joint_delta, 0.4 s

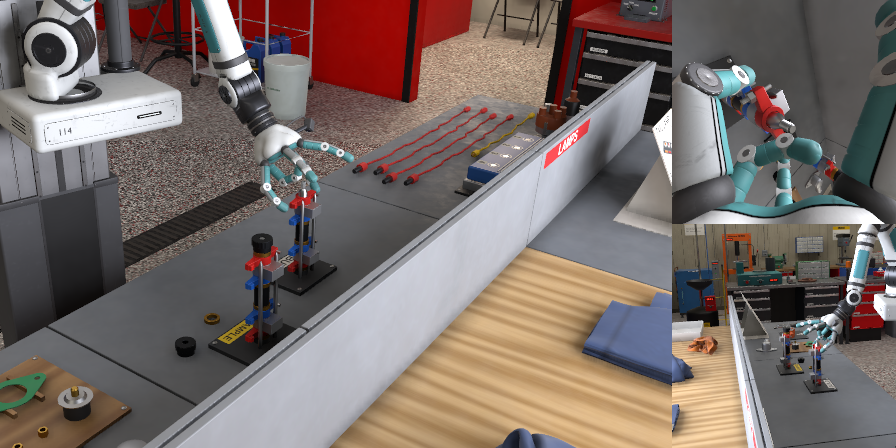R joints -47 27 134 49 -27 51, 463 311 1022, 64 19 -74, 49 -85 21, 140, tips 0 -60 146, 108 -35 132, 67 93 132, -35 48 147, 20 6 93. Torso joints 812. Camera 1576 -612 1670, -66 60 -44, 65 75 5

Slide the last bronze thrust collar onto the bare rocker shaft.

R485483526509493506499t500500500i500500500m500500500r500500500l500500500
